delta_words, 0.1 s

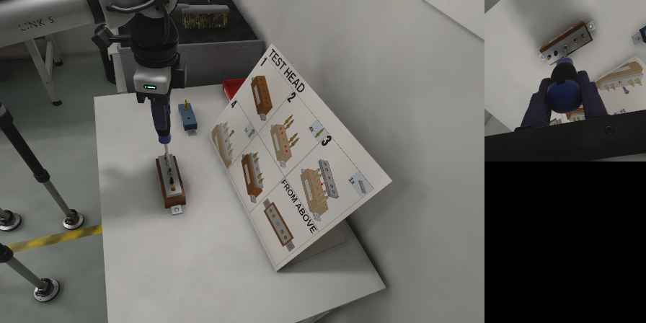R -99 390 415, 1 100 -1, -1 1 100, 31. Camera 617, 10 77 63, 99 -13 0

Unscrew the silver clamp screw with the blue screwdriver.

R away 1 tipaway 1 cw 30 close 9
